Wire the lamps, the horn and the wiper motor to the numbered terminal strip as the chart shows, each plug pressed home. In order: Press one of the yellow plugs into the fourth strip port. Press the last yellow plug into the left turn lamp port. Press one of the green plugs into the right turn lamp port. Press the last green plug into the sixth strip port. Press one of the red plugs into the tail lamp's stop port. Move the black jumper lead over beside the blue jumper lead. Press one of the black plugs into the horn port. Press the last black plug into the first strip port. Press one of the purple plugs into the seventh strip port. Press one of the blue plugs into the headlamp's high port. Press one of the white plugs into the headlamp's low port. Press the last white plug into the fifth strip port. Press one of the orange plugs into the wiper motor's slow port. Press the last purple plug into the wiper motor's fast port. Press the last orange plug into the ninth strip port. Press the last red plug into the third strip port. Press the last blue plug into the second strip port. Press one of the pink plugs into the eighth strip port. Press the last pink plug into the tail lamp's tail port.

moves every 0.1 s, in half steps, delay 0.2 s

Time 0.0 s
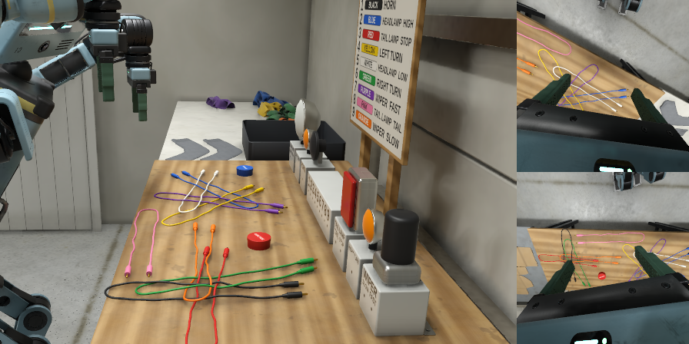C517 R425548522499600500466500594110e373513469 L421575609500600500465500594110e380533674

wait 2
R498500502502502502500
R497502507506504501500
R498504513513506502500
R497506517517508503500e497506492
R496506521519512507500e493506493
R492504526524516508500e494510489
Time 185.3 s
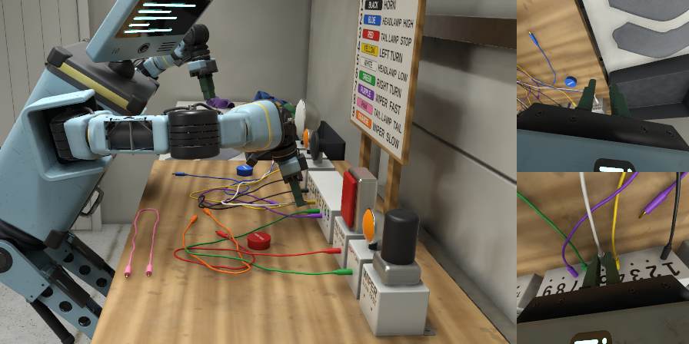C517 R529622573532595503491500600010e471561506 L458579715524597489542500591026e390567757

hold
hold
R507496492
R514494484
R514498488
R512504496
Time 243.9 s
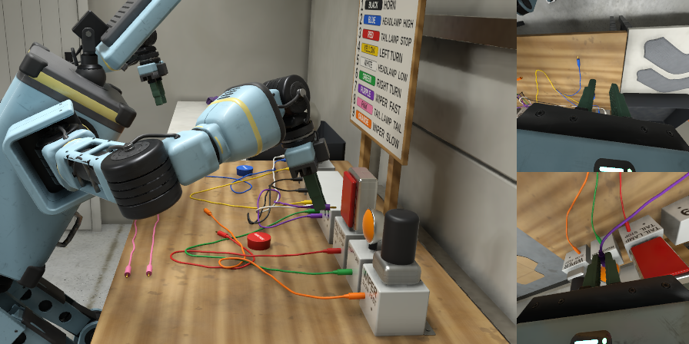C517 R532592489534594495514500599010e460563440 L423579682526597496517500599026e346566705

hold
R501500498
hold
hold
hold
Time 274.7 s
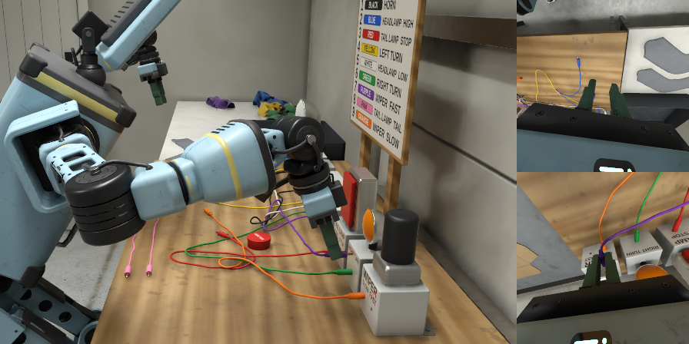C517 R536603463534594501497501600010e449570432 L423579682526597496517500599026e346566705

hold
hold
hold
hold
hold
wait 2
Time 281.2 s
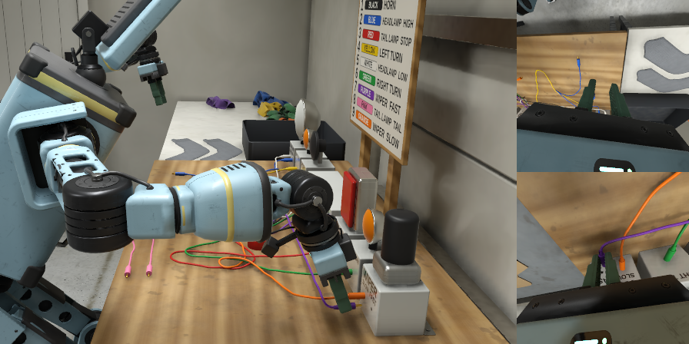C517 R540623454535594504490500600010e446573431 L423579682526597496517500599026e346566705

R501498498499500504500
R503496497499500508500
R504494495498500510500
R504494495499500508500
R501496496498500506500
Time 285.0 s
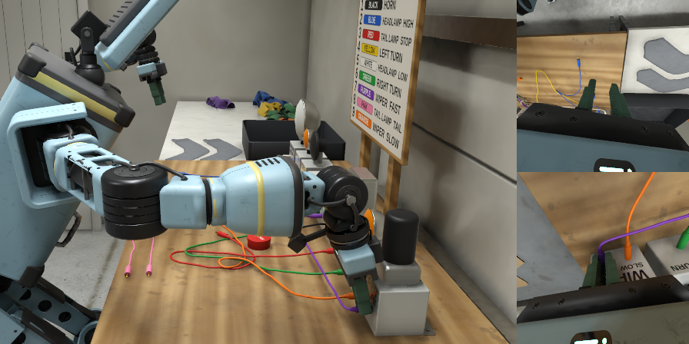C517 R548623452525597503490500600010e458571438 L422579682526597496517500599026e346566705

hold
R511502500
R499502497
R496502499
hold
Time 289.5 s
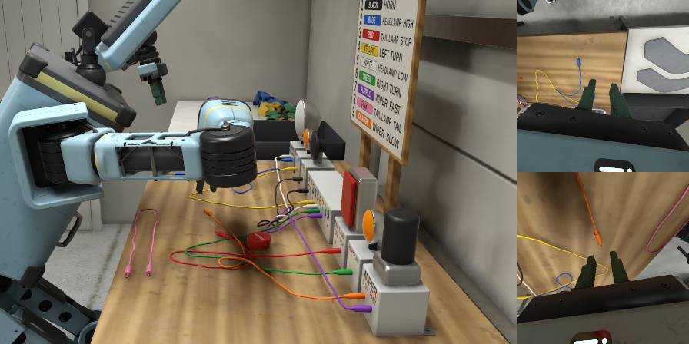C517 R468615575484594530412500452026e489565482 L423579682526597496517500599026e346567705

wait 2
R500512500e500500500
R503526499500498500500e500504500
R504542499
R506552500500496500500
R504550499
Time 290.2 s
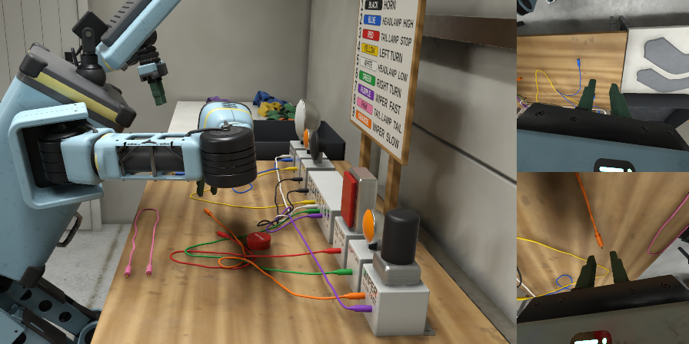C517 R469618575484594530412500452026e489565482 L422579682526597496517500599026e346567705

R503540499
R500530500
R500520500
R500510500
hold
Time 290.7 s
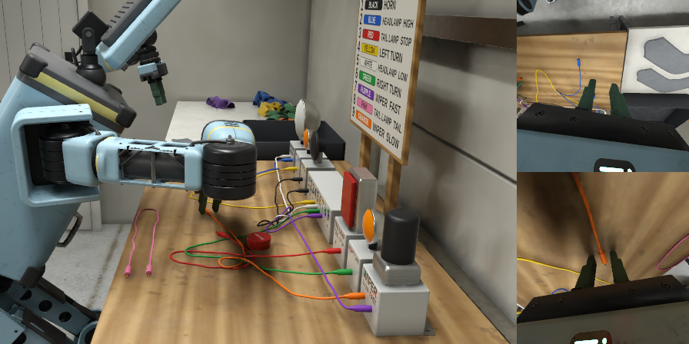C517 R470630575483594530413500450026e489572482 L423579682526597496517500599026e346567705

R500504500498500499474
hold
R500504500500500500500
hold
hold
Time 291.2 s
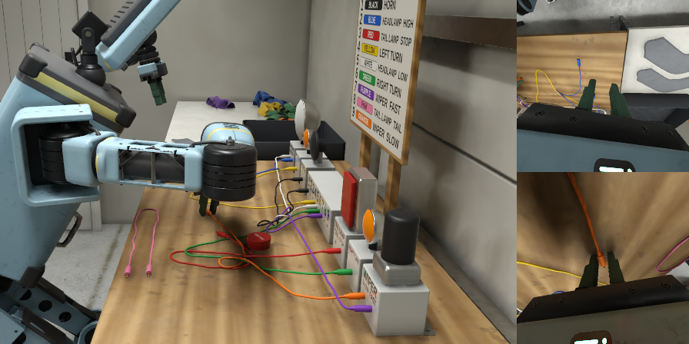C517 R469630575483594529413500450011e490572482 L422579682526597496517500599026e346567705

hold
R504496501
R504484501501502498500
R508462496501508498500
R517440489500518500500e492464480
R530422481500532500500e488458470
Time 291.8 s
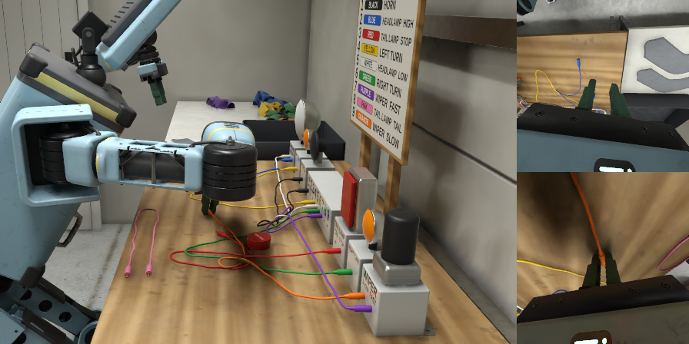C517 R470629575483594529413500451010e489571482 L423579682526597496517500599026e346567705

R546410474502544501500e482454462 Le501500498
R559416466501556503500e477460458
R571426462499566502500e477462459
R577448458500572500500e478474462
R582466456500578500500e480482467
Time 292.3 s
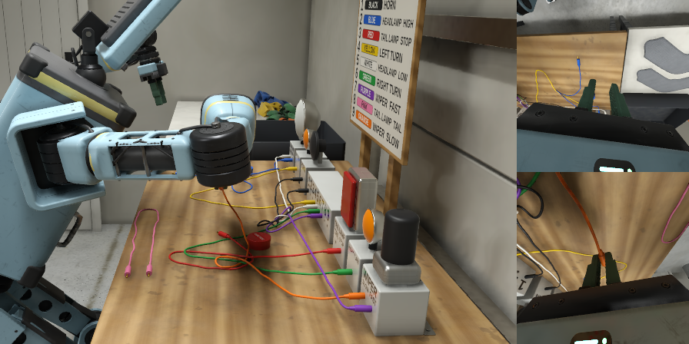C517 R480609570494594534402500483010e485561473 L423579682526597496517500599026e346567705

R583486454500580500500e484492473
R586496453500580500500e488494481
R587500453502582501500e493494491
R586502453501582503500e496494494
R583512454500580500500e502498505
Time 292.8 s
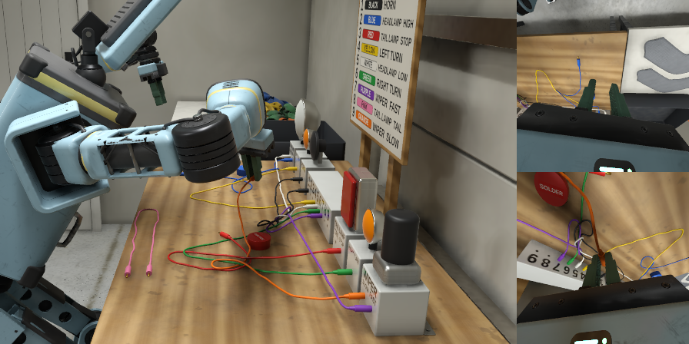C517 R502601558518594529414500552010e481557465 L423579682526597496517500599026e346567705

R582526456500578500500e507502511
R571542462500566500500
R561556467500554500500
R544564478500538500500
R532566488500524500500
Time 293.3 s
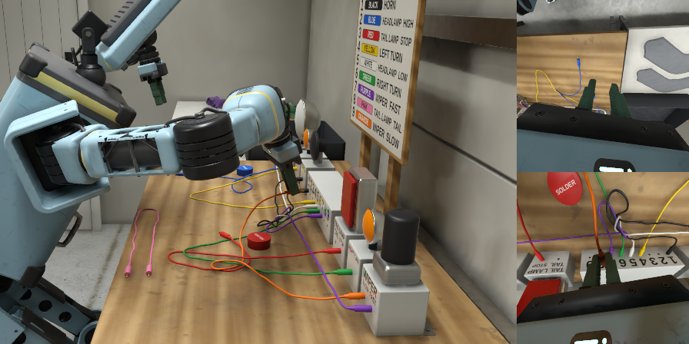C517 R524606546532594510470500596010e481557466 L423579682526597496517500599026e346566705

R518554496500510500500
R509540499
R504526499
R502516501
hold
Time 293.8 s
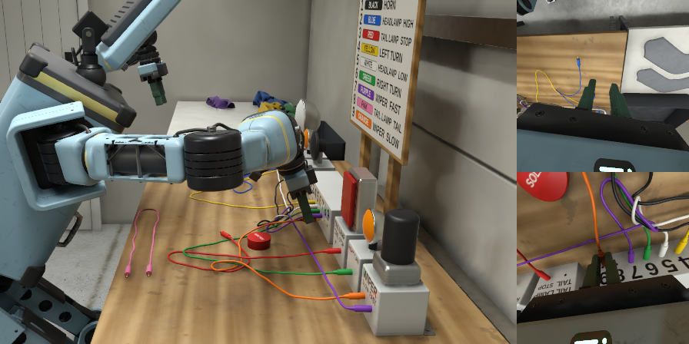C517 R532621542534594504490500600010e484563469 L423579682526597496517500599026e346567705

R500502500
hold
hold
R507498492
R514496486
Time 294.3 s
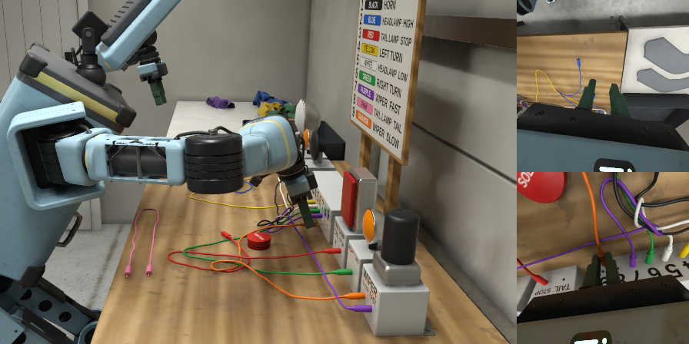C517 R532623542534594504490500599010e484564469 L423579682526597496517500599026e346567705

R515498488
R512502496
R512504502e504496506
R512504502e504494508
R512500502
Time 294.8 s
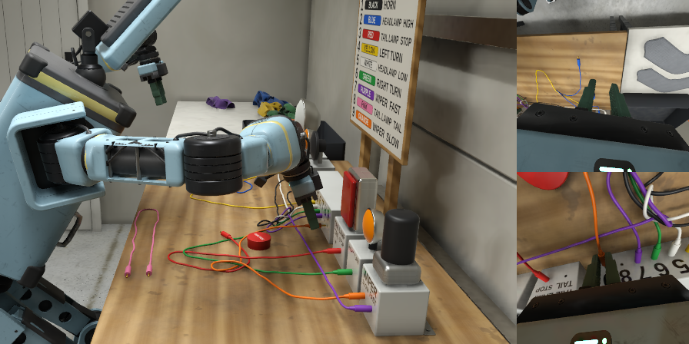C517 R535623540534594504490500599010e483565468 L423579682526597496517500599026e346567705

R515500501
R521500501
R525500503
R529502502
R529502502
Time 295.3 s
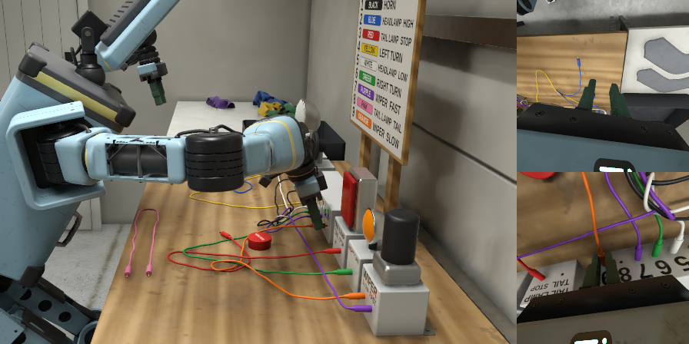C517 R537623541533594504490500599010e484564470 L422579682526597496517500599026e346566705

R527500501
hold
hold
hold
hold
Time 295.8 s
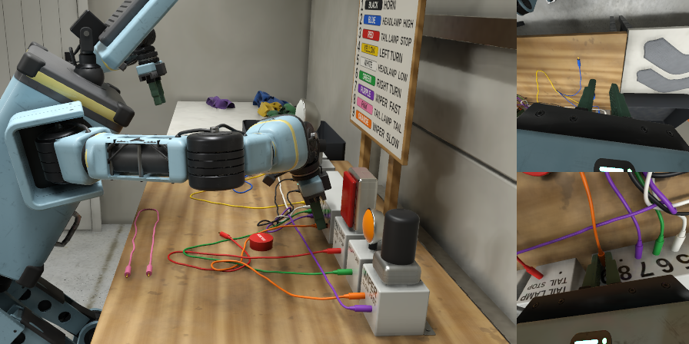C517 R539623541531595503490500599011e485564472 L422579682526597496517500599026e345566705

R511502500
R498502499
R496502499
hold
hold
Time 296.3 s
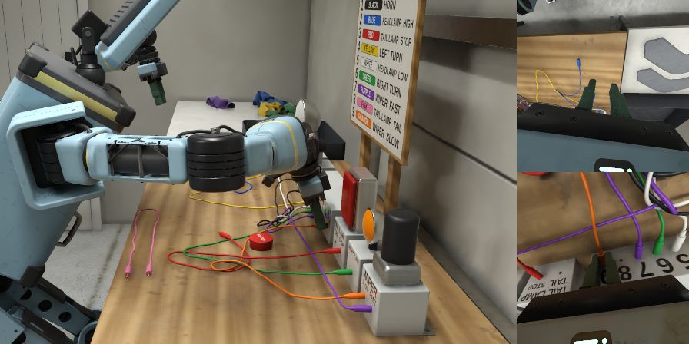C517 R539623541533594504490500599010e485564470 L423579682526597496517500599026e346566705

R496500500500502500510
R496500500500502500509
R498500499
hold
R500496500
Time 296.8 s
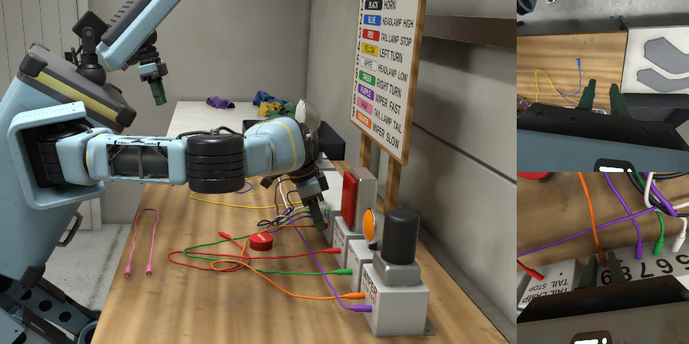C517 R538623541534594504491499600020e484564470 L423579682526597496517500599026e346566705

R498488499
R494474500498496499500
R487458500498492499500
R478440501500482500507e488474485
R470424500500470500500e483470477
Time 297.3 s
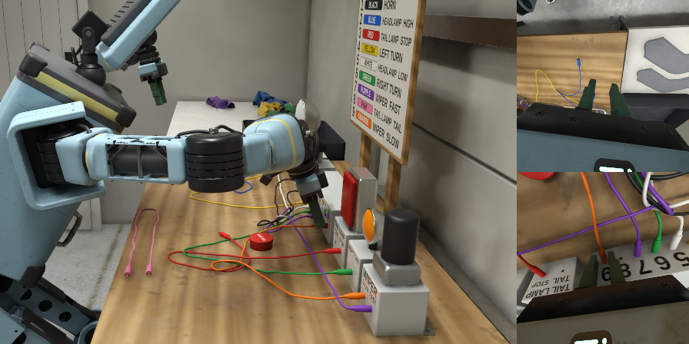C517 R538621541534594504489500599019e484563469 L423579682526597496517500599026e346566705

R458420499500456500500e478474468
R447428500500442500500e473480463
R441444500500432500500
R438462501500428500500
R436482500498428499500
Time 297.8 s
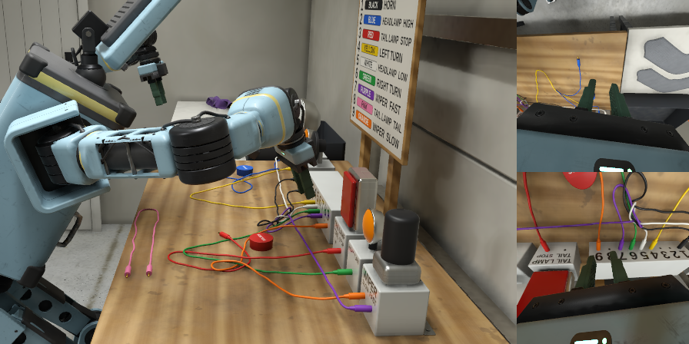C517 R528602541531594515457500590026e479557462 L423579682526597496517500599026e346567705

R434494499498426499500
R434500499500424500500e482510474
R434502499500424500500e484506479
R434506499500426500500
R434514499498426499500
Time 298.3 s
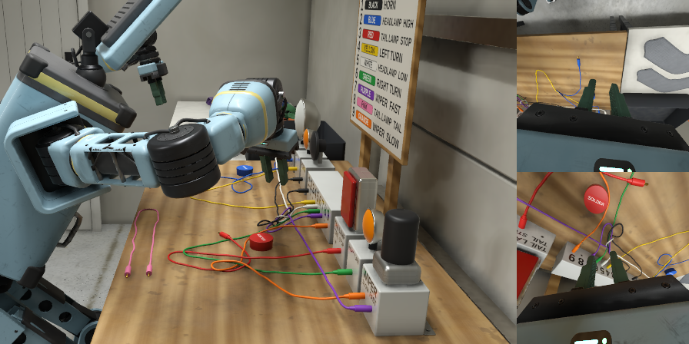C517 R511597541515594531409500542026e473559453 L423579682526597496517500599026e346567705

R434528499498426499500
R434546499498424499500
R439560499500430500500e501520498
R448566498500440500500e502518501
R458558498499452502500e505514504
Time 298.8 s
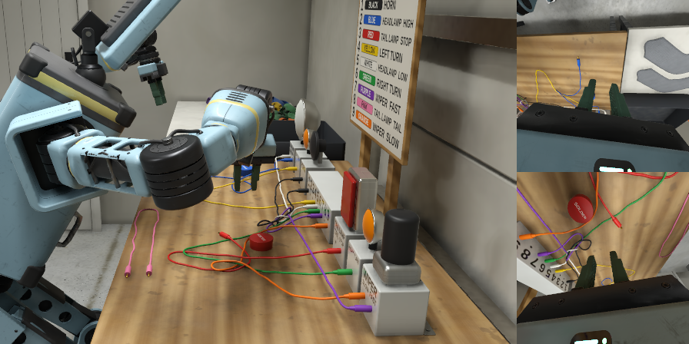C517 R493603540492594533404501474026e471564450 L422579682526597496517500599026e346567705

R471542498499466502500e506512502
R485524501500480500500
R494512500
hold
hold
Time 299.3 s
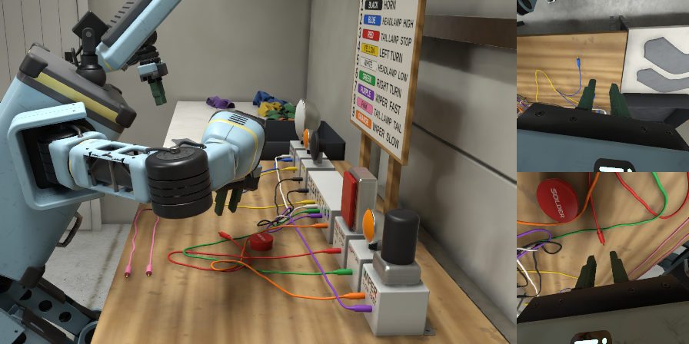C517 R483616540478594527422500438026e472567451 L423579682526597496517500599026e346567705

R500512500499500497500
R501526498497498497500
R499542497495496496500
R501550498495496496500
R501548498497498497500
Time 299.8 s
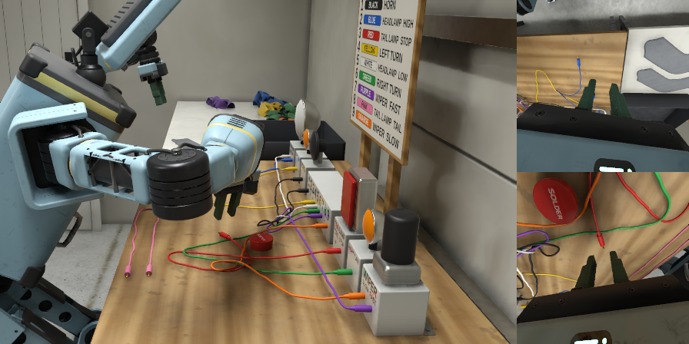C517 R482619540480594526422500437026e472568451 L423579682526597496517500599026e346567705

R501540498
R500528500498500499500
R500520500
R500510500
hold
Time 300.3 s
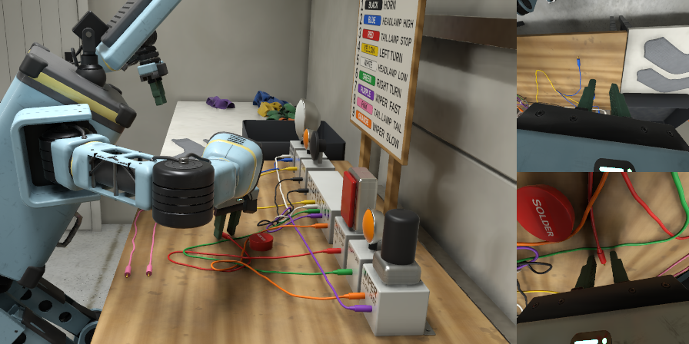C517 R482630539481596523423500436026e473572452 L423579682526597496517500599026e346567705

R500506500500500500474
hold
hold
hold
hold
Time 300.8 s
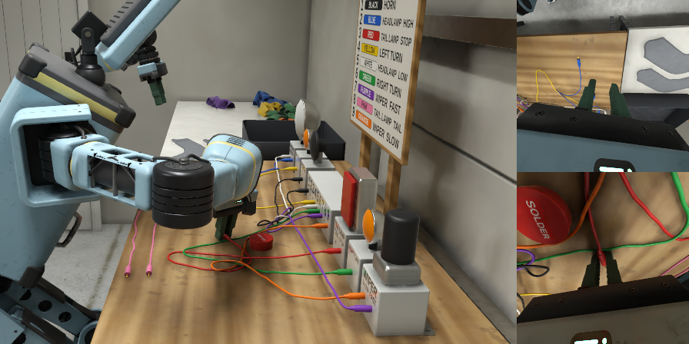C517 R482630539481596522423500436011e473572452 L422579682526597496517500599026e346567705

hold
R504496501
R502486501503502499500
R497468501503506499500
R494450500500512500500
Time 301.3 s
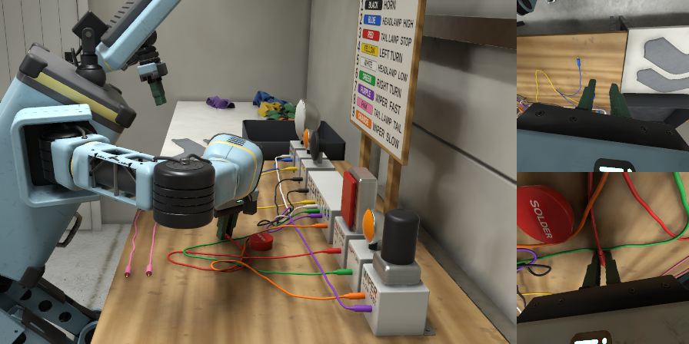C517 R483630539481596522423500436010e473572452 L423579682526597496517500599026e346567705

R491432501500522500500e493472495
R490424505500532500500e492468493
R487420512501540503500e492466497
R484422520501546503500
R485426535501548503500
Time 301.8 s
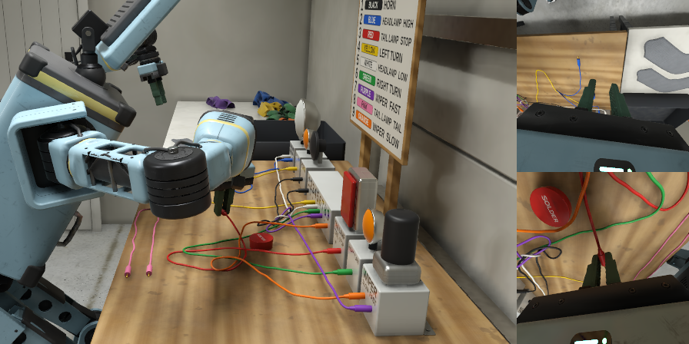C517 R481614540487596526412501453010e471567450 L423579682526597496517500599026e346566705

R489432547501550503500
R495444560501550503500
R500454570502550501500
R506466577502548501500
R513474579502548501500e531452579
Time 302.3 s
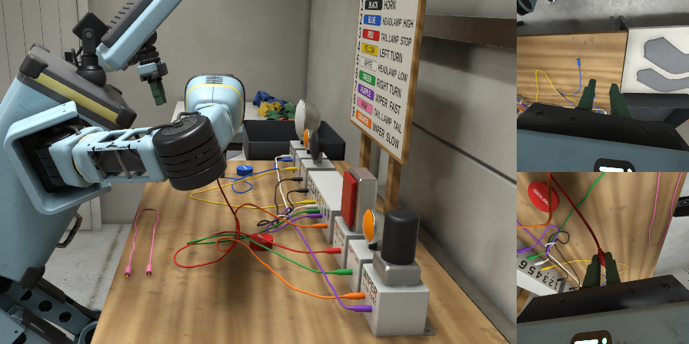C517 R478596552499595530400500497010e475557457 L423579682526597496517500599026e346567705

R522484578502546501500e525456582
R531490577502546501500e522464585
R541500575502548501500e519474582
R549504569502548501500
R556512561500548500500
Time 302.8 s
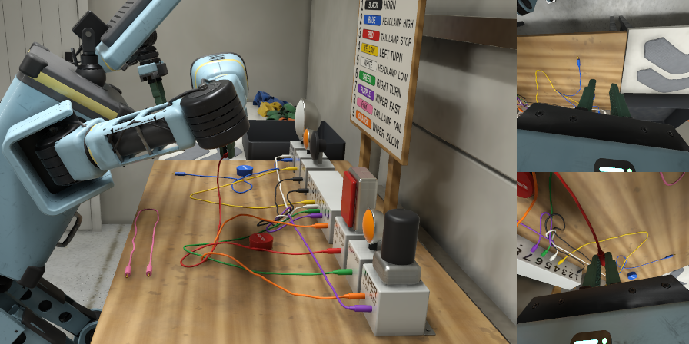C517 R484591573512595528408500540010e483545478 L423579682525597496517500599026e346567705

R562518552500550500500
R568526542502552501500
R573532533503552499500e507504551
R575536521501550498500e505506544
R575538510500550500500e507516539
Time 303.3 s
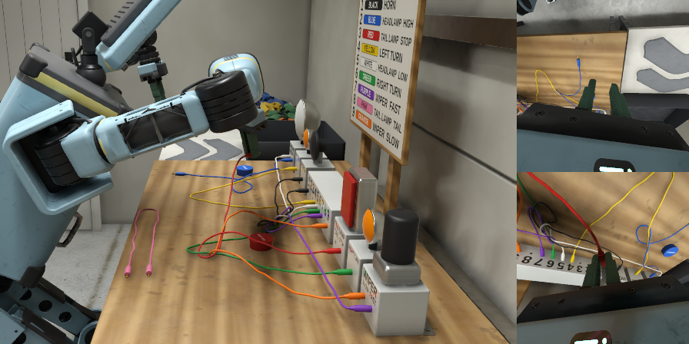C517 R500596588523595520437499578010e487543498 L423579682526597496517500599026e346567705

R576544502502550501500e507520532
R573546497500546500500
R564548494501538498500
R553550494501532498500
R540552495500522500500
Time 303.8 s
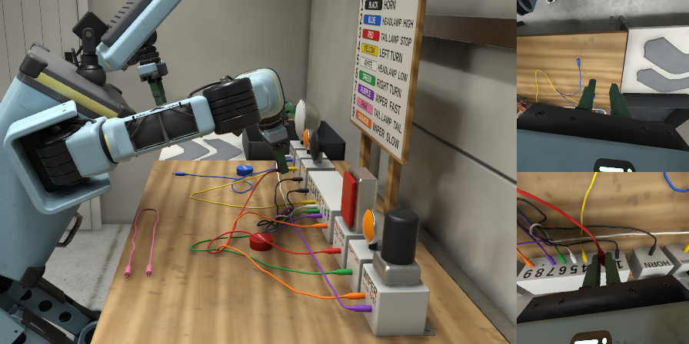C517 R520607590530595507477500597010e489547509 L423579682526597496517500599026e346567705

R527552497500512500500
R515544499
R508536501e502512505
R504524499
R502514501
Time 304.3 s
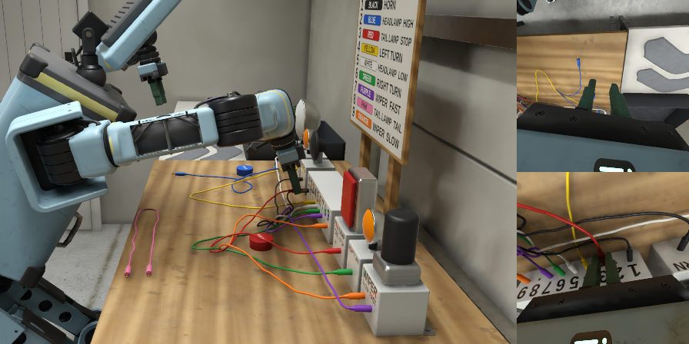C517 R528620589531595503490500600010e491555513 L423579682526597496517500599026e346567705

hold
hold
hold
R508500490
R514502484
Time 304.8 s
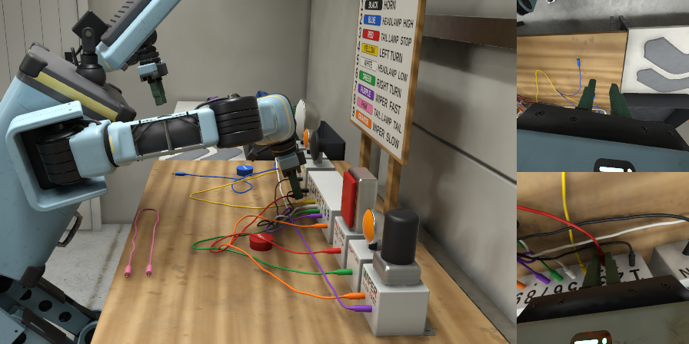C517 R528623589531595503490500600010e491556513 L423579682526597496517500599026e346566705

R515504488
R512506496
R511504500
R512502502
R512500502
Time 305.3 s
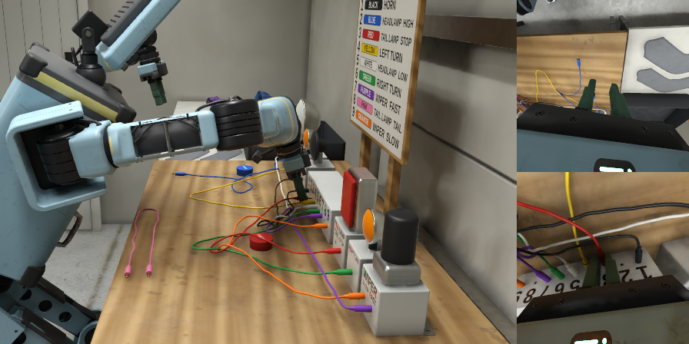C517 R532624587531595503490500600010e491557512 L423579682526597496517500599026e346566705

R516502502
R521502501
R525502501
R530502500
R532502501501502496500
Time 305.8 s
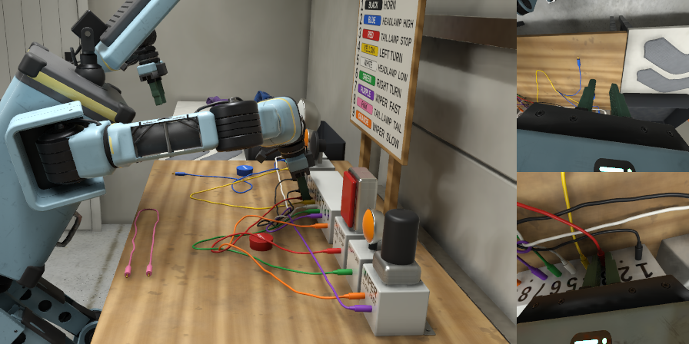C517 R534624587530595503490500600010e491558513 L422579682526597496517500599026e346566705

hold
R528502500
hold
hold
R511502500
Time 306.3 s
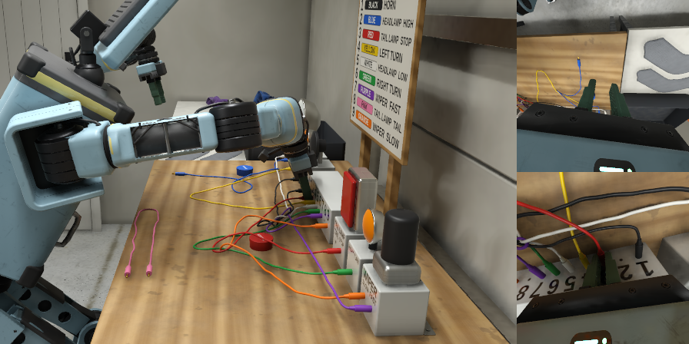C517 R535624587528596503490500600010e491559515 L422579682526597496517500599026e345566705

R499502497
R496502499
R496502499
hold
hold
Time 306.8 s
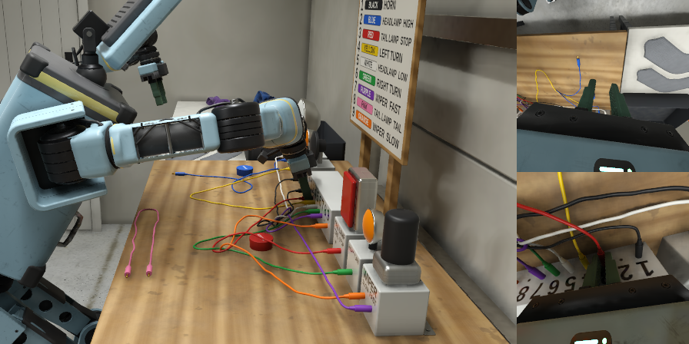C517 R535624587531595504491499600010e491559513 L423579682526597496517500599026e346566705

R496502499499500502510
R496502499499500502509
hold
hold
R500498500 L500500500500502500500
